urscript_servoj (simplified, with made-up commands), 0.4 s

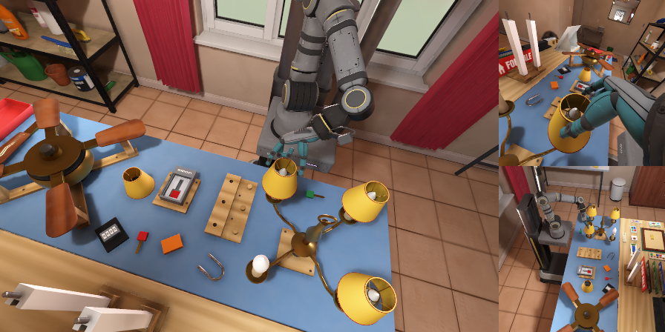R joints -16 -22 12 135 134 -71 -31, 365 6 1033, 53 -3 -85, -6 -100 0, 51, tips 13 -4 105, 13 82 106, 6 37 55. Torso joints 498. Base. Camera 704 -23 1511, -54 -10 -83, -27 96 6
servoj([-0.2842, -0.3890, 0.2014, 2.3480, 2.3379, -1.2308, -0.5402])
rq_move(94)
set_thumb([0.013, -0.004, 0.105])
set_index([0.013, 0.082, 0.106])
set_middle([0.006, 0.037, 0.055])
set_torso([0.498])
set_base([0.000, 0.000, 0.0000])

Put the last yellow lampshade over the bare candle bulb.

servoj([-0.2889, -0.4082, 0.2024, 2.3495, 2.3466, -1.2445, -0.5516])
rq_move(82)
set_thumb([0.013, -0.007, 0.105])
set_index([0.013, 0.085, 0.106])
set_middle([0.006, 0.037, 0.062])
set_base([0.000, 0.000, -0.0001])
